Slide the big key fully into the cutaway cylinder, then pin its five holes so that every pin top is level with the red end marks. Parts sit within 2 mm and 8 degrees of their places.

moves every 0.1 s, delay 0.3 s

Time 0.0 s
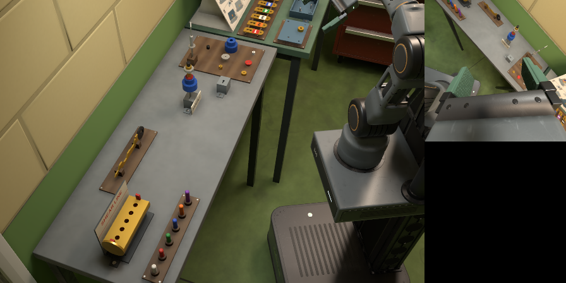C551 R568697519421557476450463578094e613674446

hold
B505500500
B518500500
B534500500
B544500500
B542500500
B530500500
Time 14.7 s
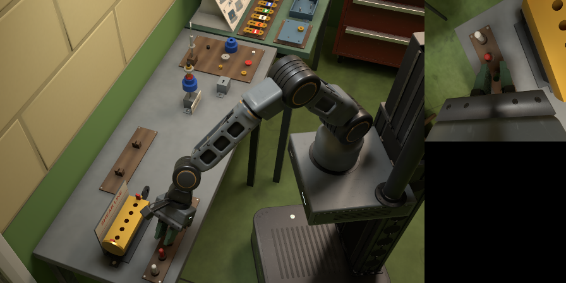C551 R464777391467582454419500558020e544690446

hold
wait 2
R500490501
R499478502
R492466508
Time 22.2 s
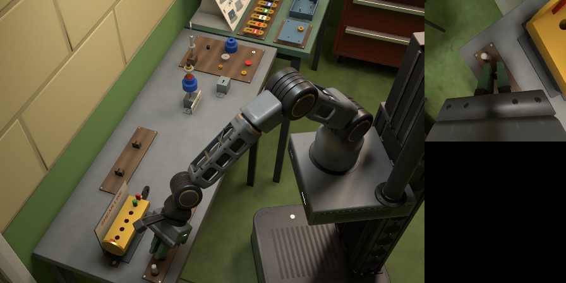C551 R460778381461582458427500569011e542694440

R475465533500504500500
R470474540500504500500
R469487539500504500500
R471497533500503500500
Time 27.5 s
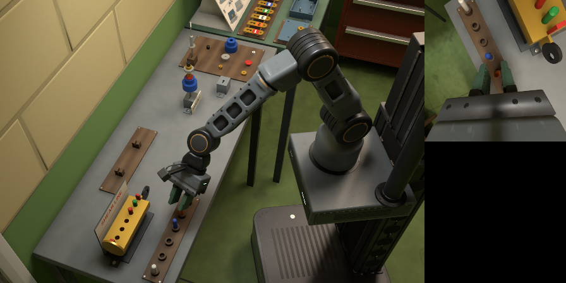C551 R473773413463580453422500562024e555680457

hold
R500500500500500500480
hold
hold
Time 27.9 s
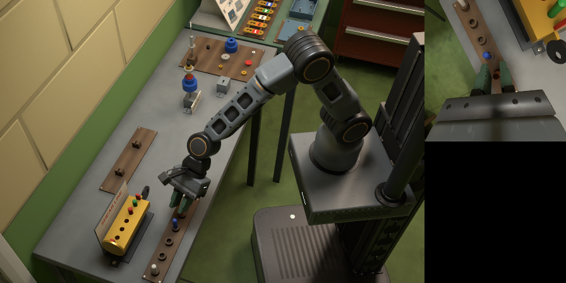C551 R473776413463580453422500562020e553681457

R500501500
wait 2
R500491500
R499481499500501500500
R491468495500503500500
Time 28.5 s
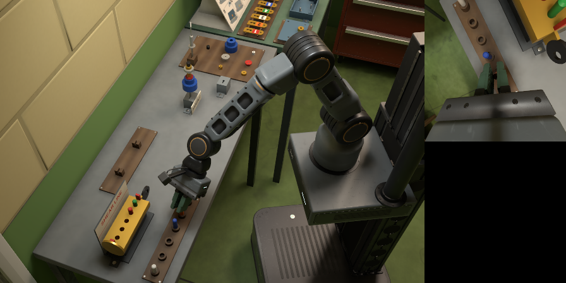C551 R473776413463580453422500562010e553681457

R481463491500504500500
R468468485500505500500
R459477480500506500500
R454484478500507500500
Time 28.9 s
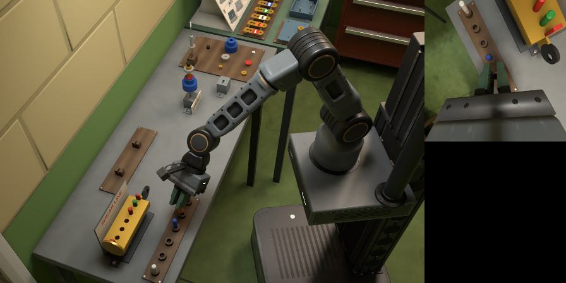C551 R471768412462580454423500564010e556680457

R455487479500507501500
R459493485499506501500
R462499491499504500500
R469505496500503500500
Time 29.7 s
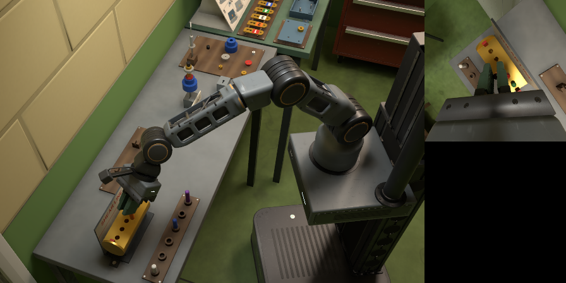C551 R440757400456581461433500574010e538694449

hold
hold
R499501500
R499502501500501500500
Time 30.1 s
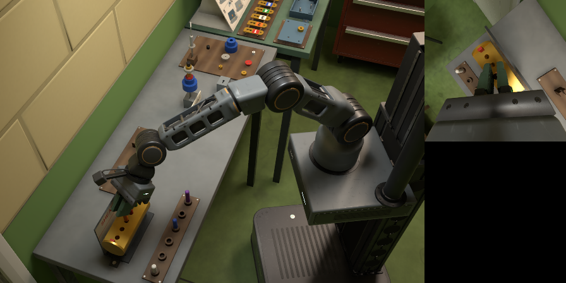C551 R437758400455580461434500575010e536697448

R500504501
R500505500
R500506500
R500507500
R500506500
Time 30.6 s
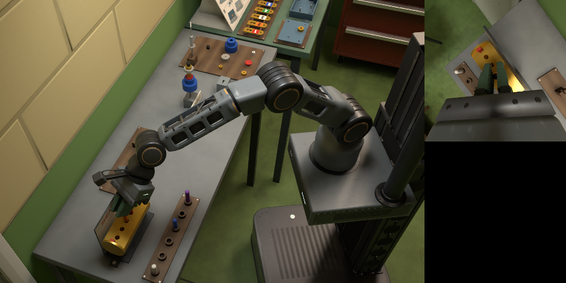C551 R437759400455580461434500575010e536697448

R500505500
R500505500
R500505500
R500506500
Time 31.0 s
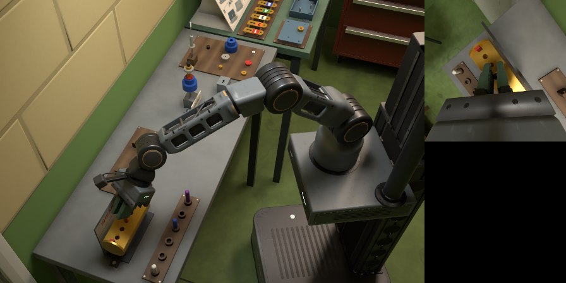C551 R437761400455580461434500575010e535698448

R500506500
R500506500
R500505501
R500505501
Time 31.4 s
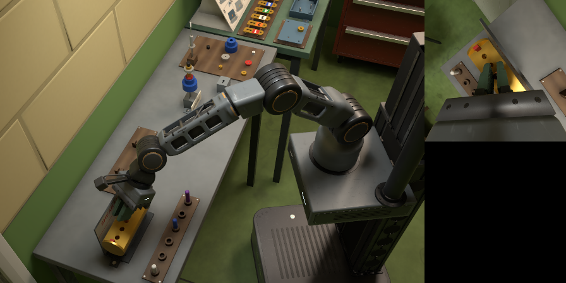C551 R437763400455580461434500575010e535698448

R500505500500500500510
R500504500500500500508
hold
hold
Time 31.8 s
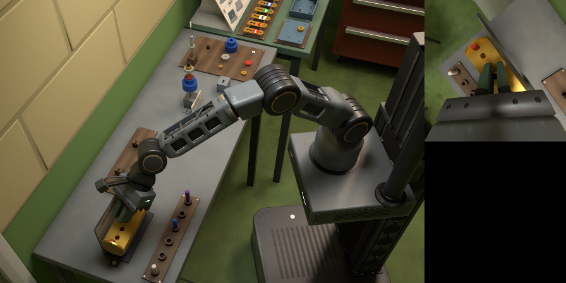C551 R437766400455580461434500575011e534699448

hold
hold
hold
hold
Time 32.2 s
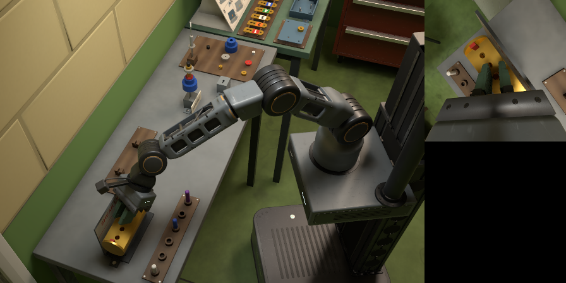C551 R437767400455580461434500575019e534699448

hold
hold
hold
R500490500
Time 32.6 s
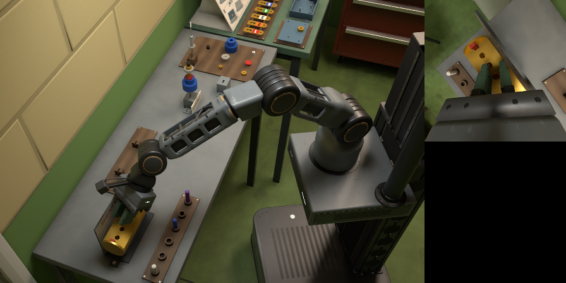C551 R437767400455580461434500575019e534699448

R502482498500499500505
R510485485500497500500
R519496471500495500500
R526509460499493501500
R528517458499493501500
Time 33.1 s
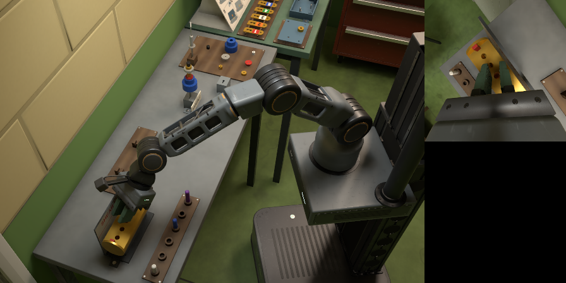C551 R437763400455580461434500575019e535698448

R528521458499492500500
R527520459500493500500
R522516468500494500500
R515510479499496500500
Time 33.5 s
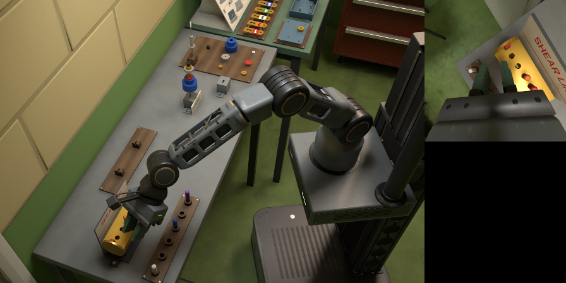C551 R447765385458579456428500569024e539696443

R507505490499498500500
hold
hold
hold
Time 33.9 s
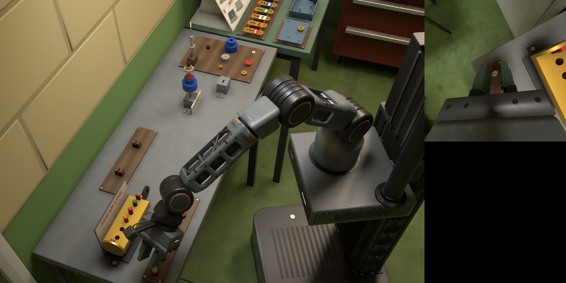C551 R456772372462579453422500563024e540698437

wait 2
R499507500500500500497
R499514500
R499517500
R500514501
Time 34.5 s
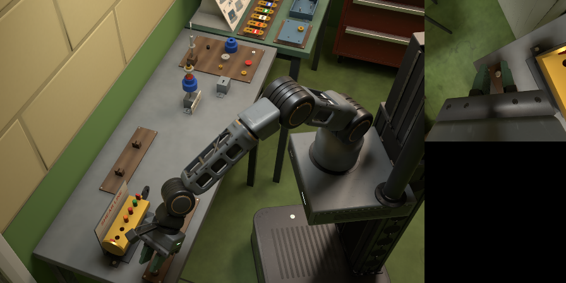C551 R457772371462579452422500562024e541698437

R500508501
hold
hold
R501500500501500500479
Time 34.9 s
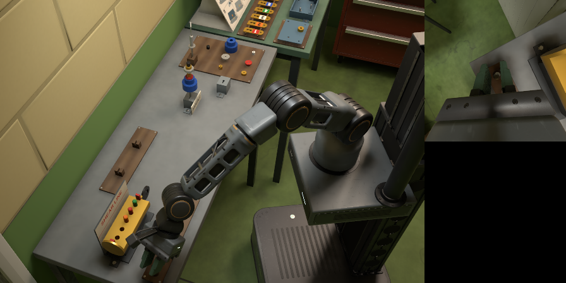C551 R456778371462579452422500562021e539701436

hold
hold
hold
hold
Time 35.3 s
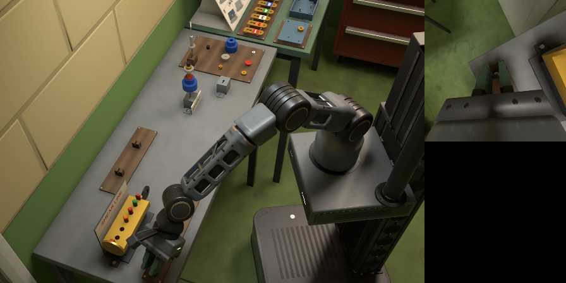C551 R456779371462579452422500562016e539701435

hold
R500490500500501500500
R498478502
R492465510500503500500
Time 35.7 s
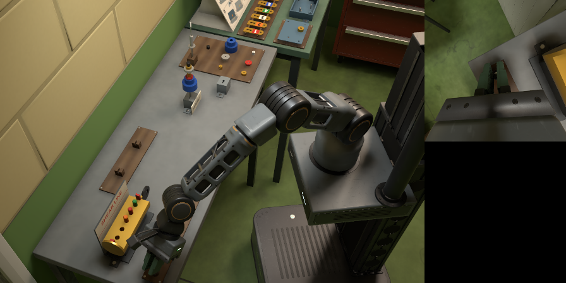C551 R457779371462580453422499562010e539701435

R484460521500505500500
R475465531500507500500
R468474538500509500500
R467487537500508500500
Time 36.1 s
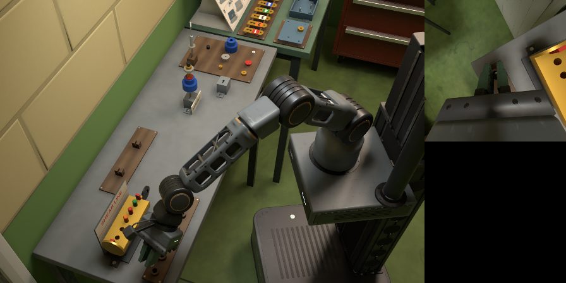C551 R454769373460580454424499565010e540698437

R470496531500506500500
R475503523500504500500
R480505516500503500500
R489504508
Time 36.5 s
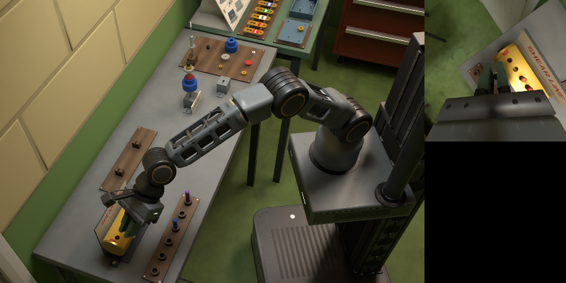C551 R443760386456580458430500572010e538697443

hold
R500500501
hold
hold
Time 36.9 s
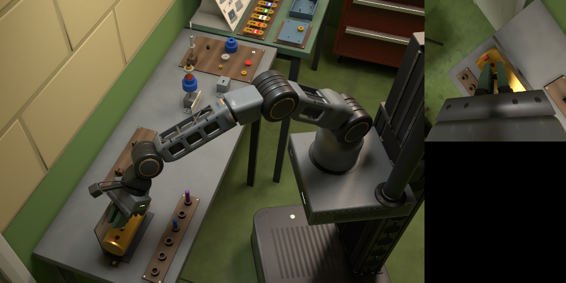C551 R435761393455580460434500575010e533701445

R500502500
R500503500
R500505500
R500505500
R500506500
R500506500
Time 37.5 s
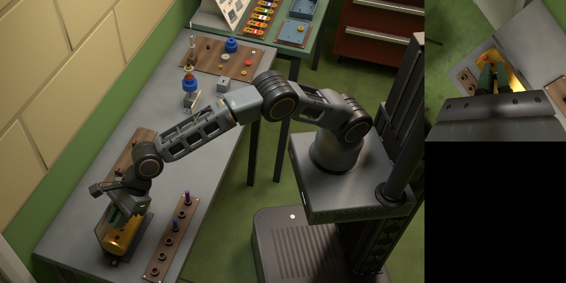C551 R435762394454580460434500575010e533701445

R500506500
R500505501
R500505501
R500505500500500500510
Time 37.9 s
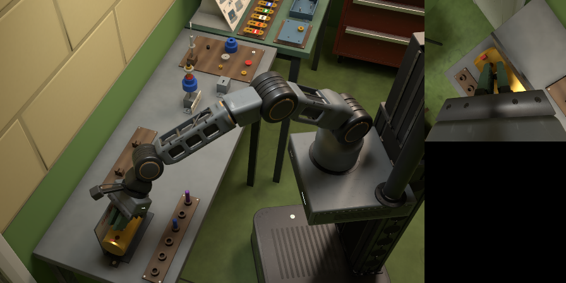C551 R435764394454580460434500575010e533702445

R500504500500500500509
hold
hold
hold
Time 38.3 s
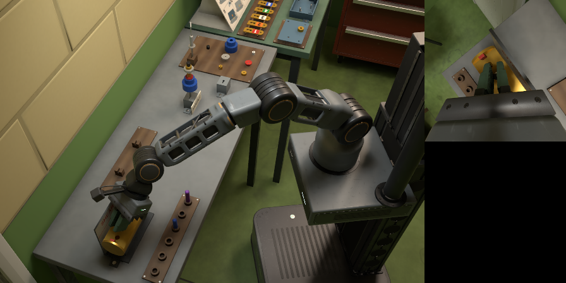C551 R435766394454580460434500575010e532703445

hold
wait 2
R500490500
R503482500500500500505
R517483504499497501500
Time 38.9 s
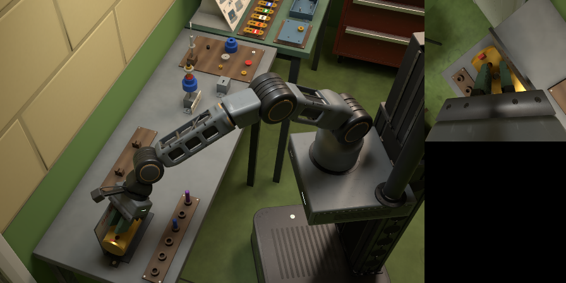C551 R435767394454580460434500575019e532703445

R533493508498493502500
R545504511497491502500
R549512512497490502500
R549517512498491503500
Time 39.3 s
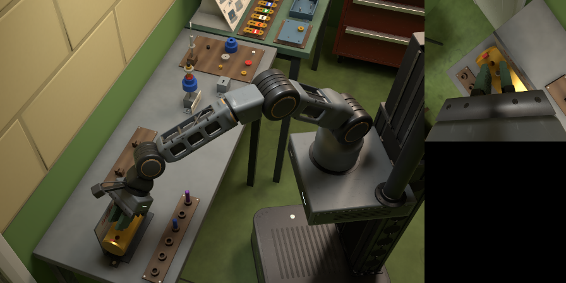C551 R436762394454579460433500575019e535699446

R548517512498491503500
R538513509498493501500
R525509506498495500500
R513506502499497500500
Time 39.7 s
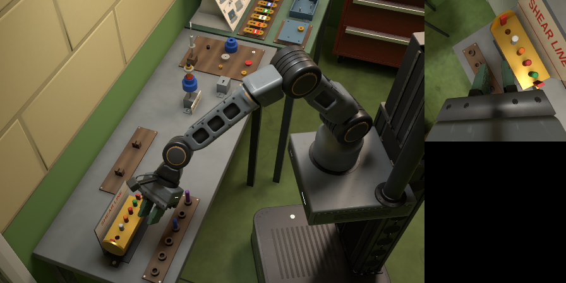C551 R454765398458576451424500565024e547686452

hold
hold
R499500500
R500501500500500500496
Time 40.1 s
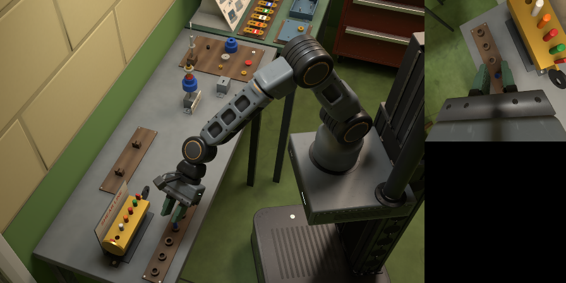C551 R468769402460573445419500558024e552682454

R500506500
R500511500
R499513500
R499511500
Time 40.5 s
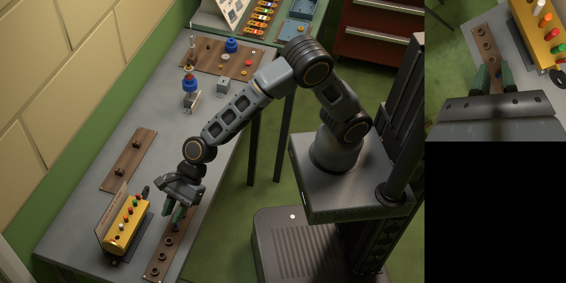C551 R469770402461573445419500558024e552682454

R500507500
hold
hold
R500500501500500500480
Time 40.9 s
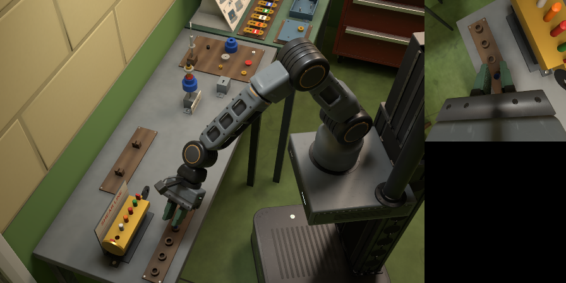C551 R469774402461573445419500558020e549684453

hold
R500500500
hold
hold
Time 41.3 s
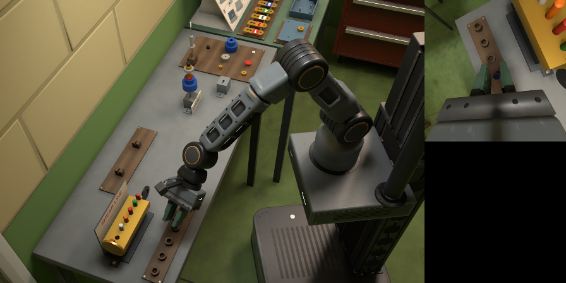C551 R469775402461573445418500558019e549684453

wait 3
R500490500
R498480499500501500500
R490468495500503500500
R480464489500504500500
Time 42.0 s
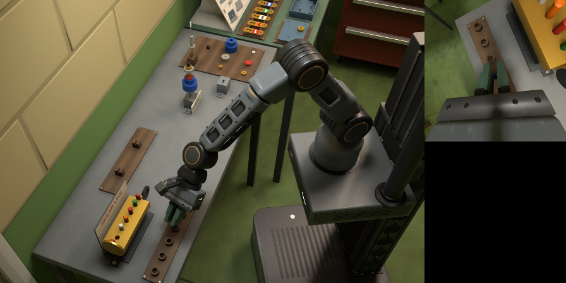C551 R469775402461573445419500558011e549684453

R468468482500505500500
R459478478500506500500
R454484476500507500500
R455487478499507500500
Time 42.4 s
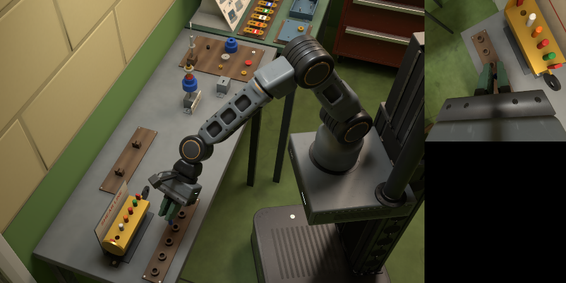C551 R465764400459574446420500561011e552682453

R458492483499506500500
R462500490500504500500
R470505496500503501500
R477506499
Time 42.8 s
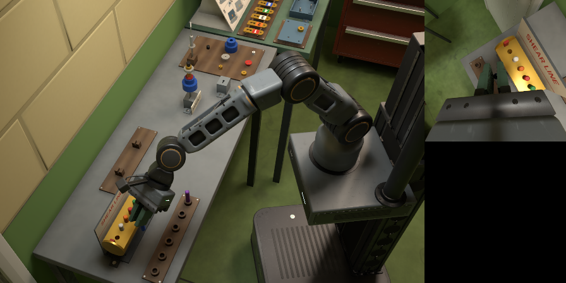C551 R447756390454574450426500568011e543691448

R488504500
R496502500500501500500
hold
hold
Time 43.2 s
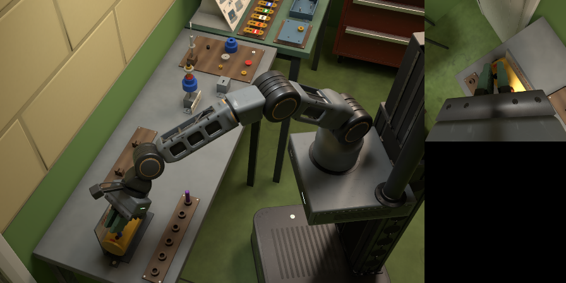C551 R434757387452574453430499571011e533702444

hold
R500501500
R500503500499500500500
R500505500
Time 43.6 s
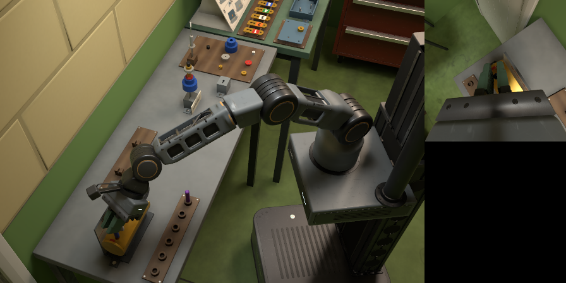C551 R432758387451574453430499572011e533703444

R500505500
R500504500
R500505500
R500506500
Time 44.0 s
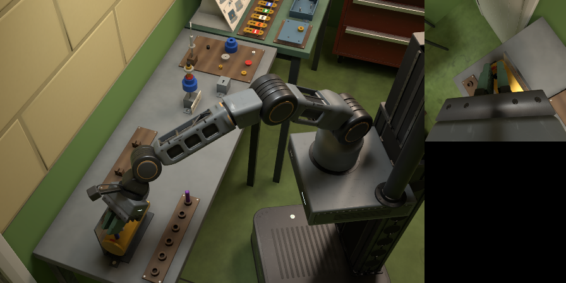C551 R432759387451573453430500572011e533703444

R500506500
R500504500
R500504500
R500505500
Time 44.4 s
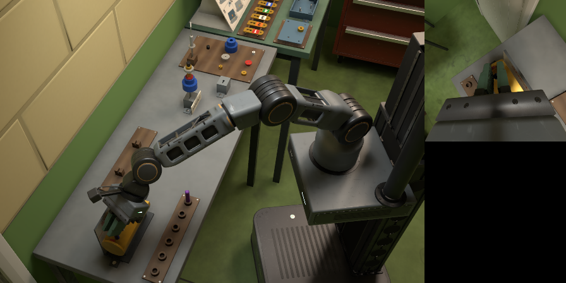C551 R432761387451573453430500572011e532704444

R500506500
R500505500
R500505500
R500505500
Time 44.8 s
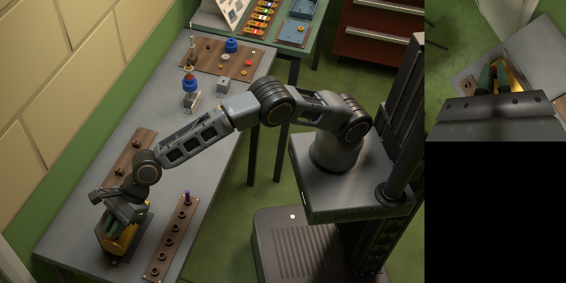C551 R432763387451573453430500572011e532704444

R500505500500500500510
R500503500500500500508
hold
hold
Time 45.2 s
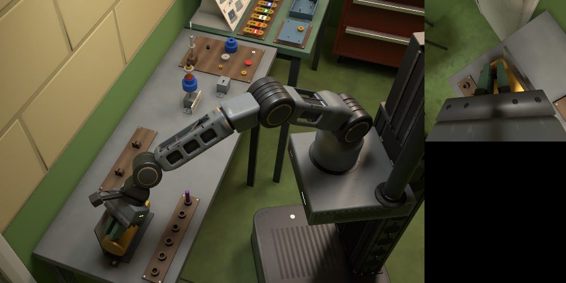C551 R432765387451573453430500572011e531705443

hold
hold
hold
hold
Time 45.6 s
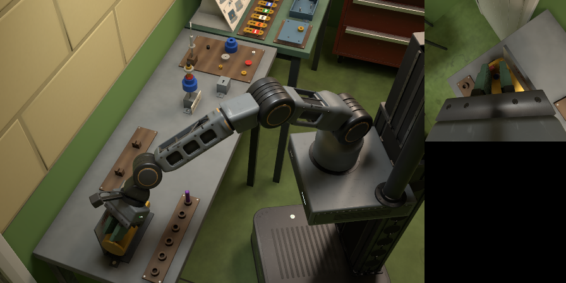C551 R432766387451573453430500572019e531705443

hold
hold
hold
R500491500
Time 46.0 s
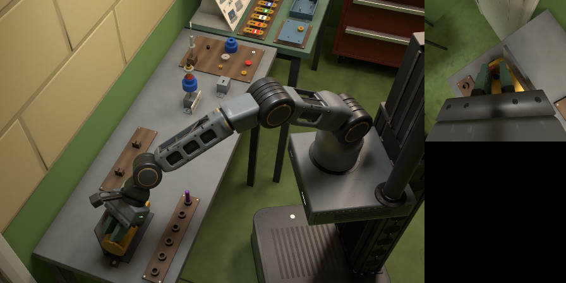C551 R432766387451573453430500572019e531705443

R502482501500499500526
R512472502501498499500
R523470504502496499500
R537478506502494498500
